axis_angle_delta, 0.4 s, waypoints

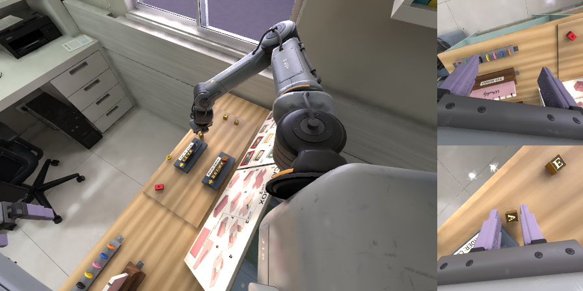R 338 -554 69, 20 -27 -94, -80 -61 0, 32. L 640 -34 330, 0 -6 -100, -74 -67 4, 94. Base. Head -81 60. Camera 170 -66 795, 7 -49 -87, -99 -15 0

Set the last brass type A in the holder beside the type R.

right position: 0.0 0.0 -3.1; rotation: -0.03 0.60 0.80 0.1; gripper: 2.8
